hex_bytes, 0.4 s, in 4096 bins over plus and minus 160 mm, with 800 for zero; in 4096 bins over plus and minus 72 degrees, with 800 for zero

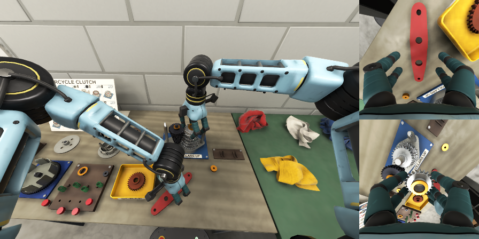R 48 349 302, 0 100 0, 50 0 -87, 44, tips 19 -30 131, 19 30 131, -19 30 131, -19 -31 131. L -25 504 141, 0 100 0, -68 0 74, 74, tips 18 45 131, 19 -45 131, -19 -45 131, -19 45 131. Base. Head -2 45. Camera 561, 0 70 71, 100 0 0

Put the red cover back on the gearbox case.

89571F84A8007FF8D0BD88008008008008008008008008008008008008197EE8EE8008008006718017C48018008508018008488008007C0800800800800800800
